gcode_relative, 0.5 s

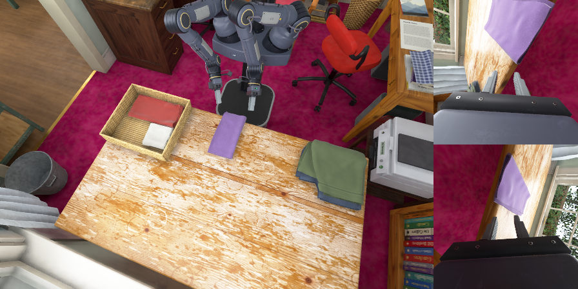R 455 -87 825, 75 38 -54, 42 35 84, 36. L 445 102 820, 82 15 -55, -50 -29 -82, 36. Base. Camera 1139 170 1837, -38 -16 -91, -31 95 -4

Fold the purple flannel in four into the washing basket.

T1 G91 G1 X-6.1 Y35.9 Z-29.6 A6.2 B-4.0 C-10.8 S35.6
T2 G91 G1 X2.9 Y-9.4 Z-27.3 A6.5 B-6.0 C-16.5 S35.7
